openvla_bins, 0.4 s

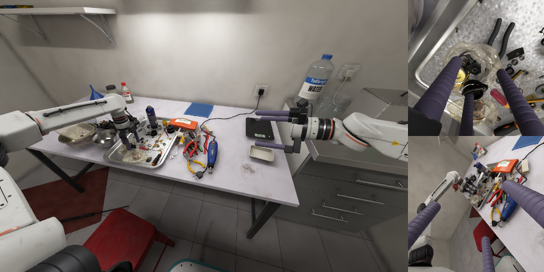R 200 -38 483, -85 -11 51, 50 -46 74, 116. L -413 47 769, -2 78 62, 67 -45 59, 68. Camera 1313, 0 -76 -65

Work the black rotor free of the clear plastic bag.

128 128 128 128 128 128 255 129 128 124 145 147 127 169
